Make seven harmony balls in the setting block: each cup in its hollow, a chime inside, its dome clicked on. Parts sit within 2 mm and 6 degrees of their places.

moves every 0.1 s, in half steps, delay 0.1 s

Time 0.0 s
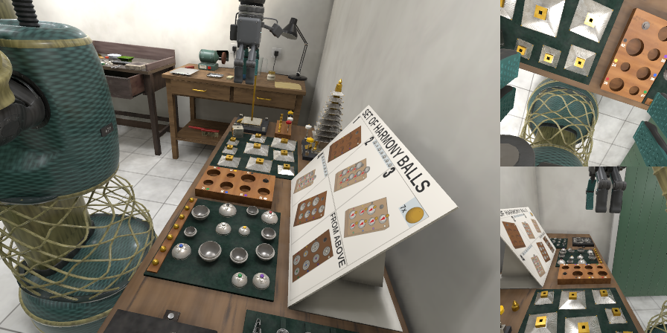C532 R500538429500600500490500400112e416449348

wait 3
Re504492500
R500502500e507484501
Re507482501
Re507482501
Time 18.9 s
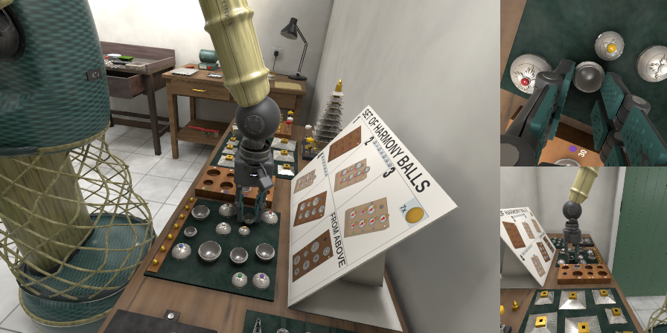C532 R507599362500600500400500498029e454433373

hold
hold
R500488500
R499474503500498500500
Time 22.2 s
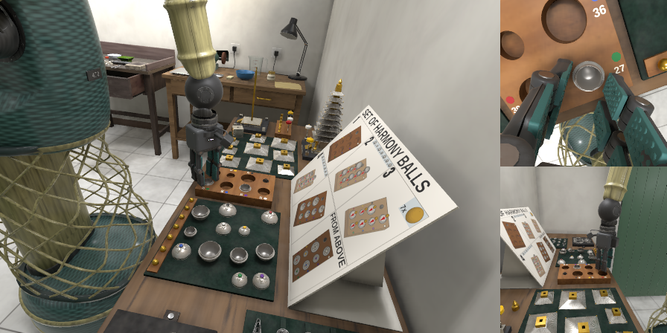C532 R476596393500600500425500434034e444422388

hold
hold
R500488496500498500500
R501476493500496500504
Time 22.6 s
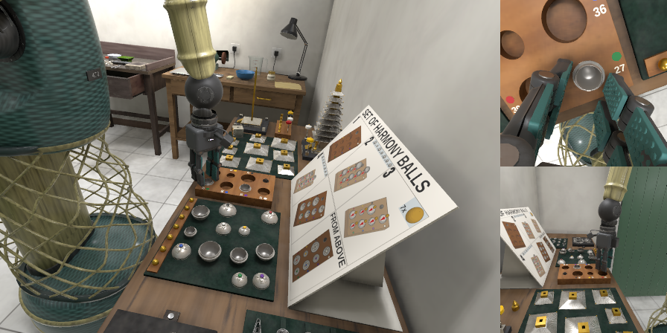C532 R476596393500600500425500434034e444422388

R501474481500486500500
R501478469500474500508
R503484452500466500500
R505488440500462500503
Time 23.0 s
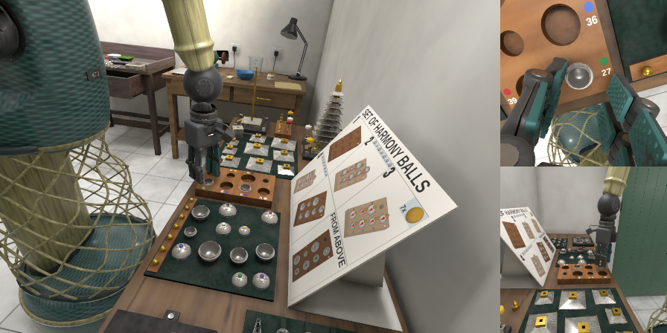C532 R476591389500600500433500426045e440418382

R505494431500462500500
R505498426498462501500
R506504428498464501500e494510423
R504508434500464500500
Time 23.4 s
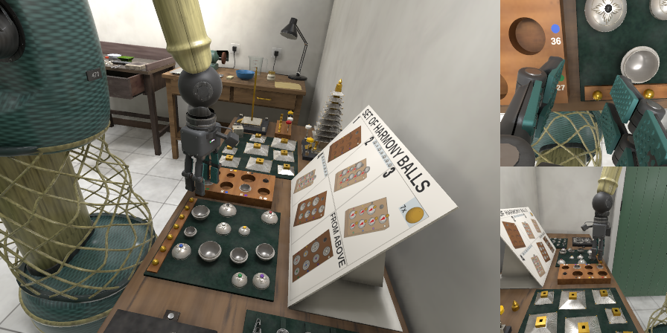C532 R477590374500600500457500410048e438418366

R502510446500468500500
R504508461497474499500
R503506477497482499500
R502504487500490500500
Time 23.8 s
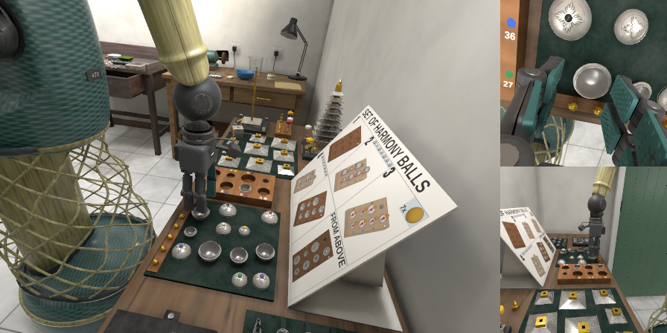C532 R478592362500600500481500402048e437421351

R501502493500496500500
hold
hold
hold
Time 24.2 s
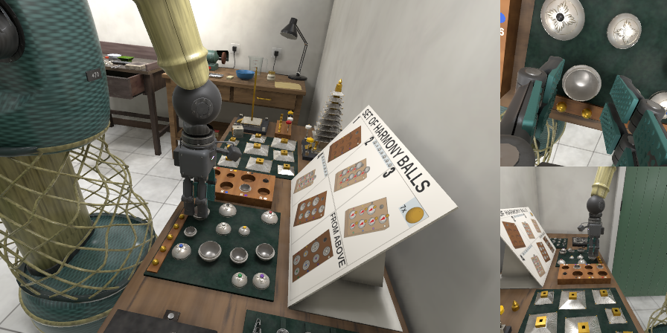C532 R478592360500600500485500401048e437421349

hold
hold
R499516503
R499530503
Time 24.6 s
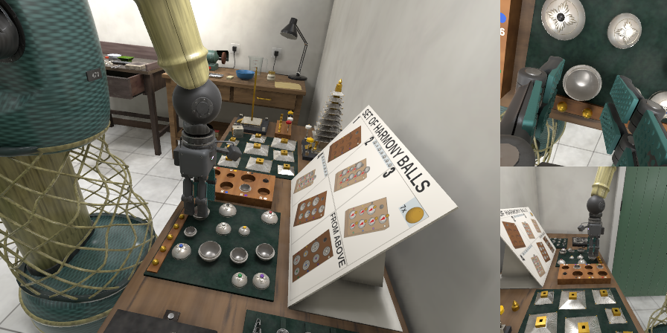C532 R478592360500600500484500401048e437421349

R500528500
R500516500
hold
hold
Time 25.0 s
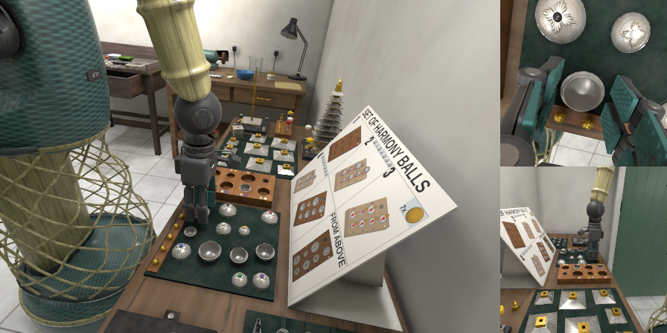C532 R478598360500600500484500401048e442425351

R498500501500500500488
hold
hold
R500500500500500500496
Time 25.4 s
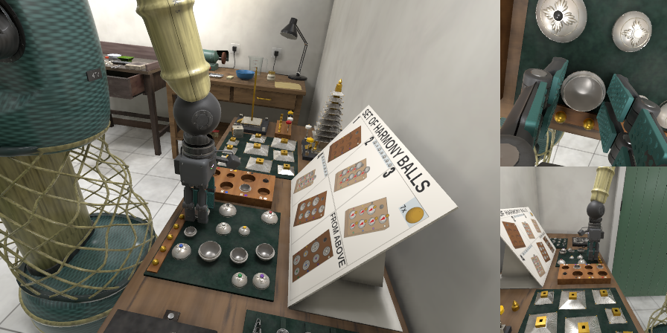C532 R478598360500600500484500401039e442425351

hold
hold
R501484502
R498468505
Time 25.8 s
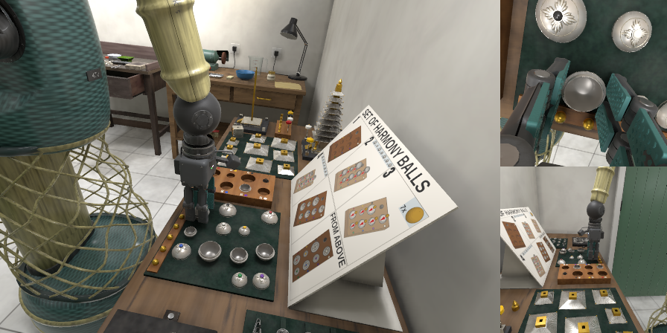C532 R478598360500600500484500401038e441424351

R500456528
R503452554
R505466582
R505486603e509490573
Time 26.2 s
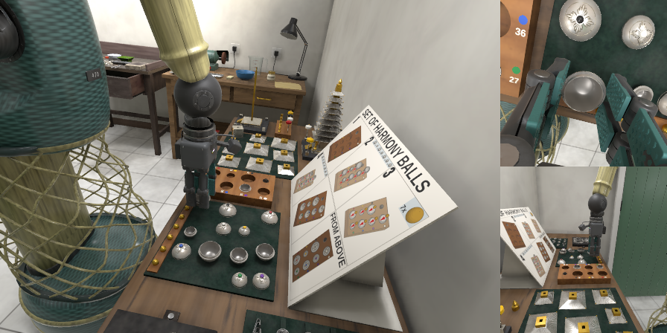C532 R478589366500600500484500401038e436419355

R507502611e519500579
R506508609e521506578
R504510597e519508570
R502512581e516510557
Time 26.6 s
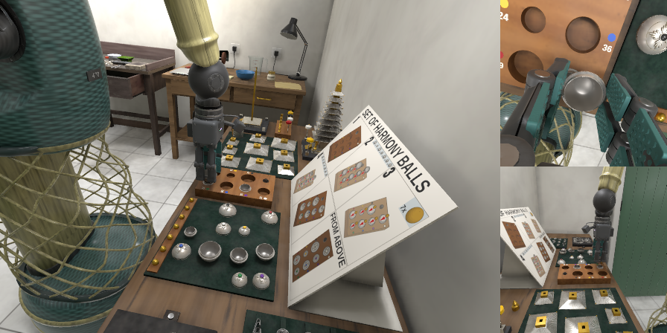C532 R480588389500600499484499401038e439418373

R502512556e513510539
R502510533e510508522
R502504515e506504506
Re503502501
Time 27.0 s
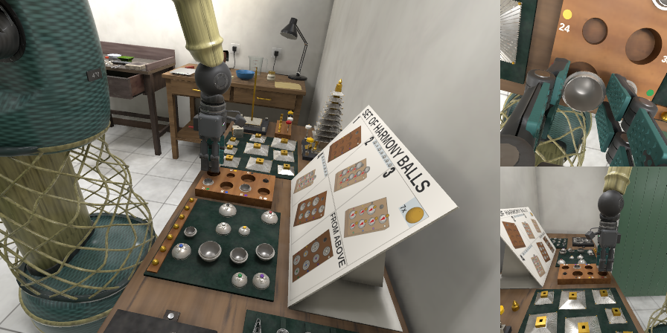C532 R480591402500600500484500401038e442420383

R500500500
hold
R500502500
R500516500
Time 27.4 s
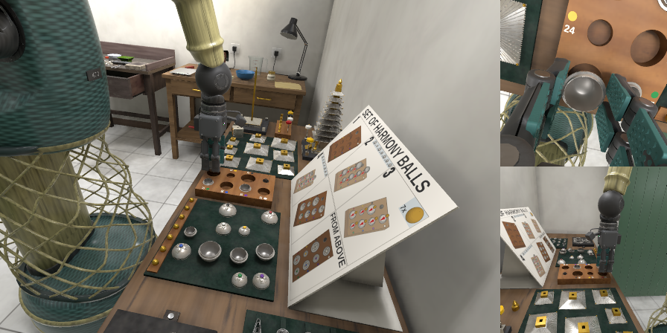C532 R480591403500600500484500401038e443420384

R502528499
R502526499
R500514500499498498510
R498506501499498498505
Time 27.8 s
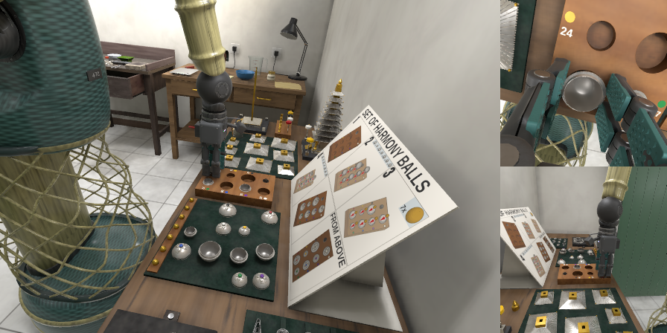C532 R480596403500600500485500401038e446423385

R500502500500500500500
R502500499
hold
hold
